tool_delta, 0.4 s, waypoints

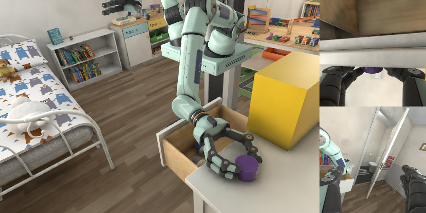R -163 158 967, -2 7 -100, -96 -29 0, 152, tips 0 -92 177, 15 90 178, -15 90 178. L 165 454 366, 44 11 -89, 90 2 44, 52, tips 0 38 176, 15 -37 178, -15 -36 178. Camera 681, -7 56 82, 99 12 0

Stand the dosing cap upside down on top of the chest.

R500500500 L505500500500500500486t500489497i500509498m500508498
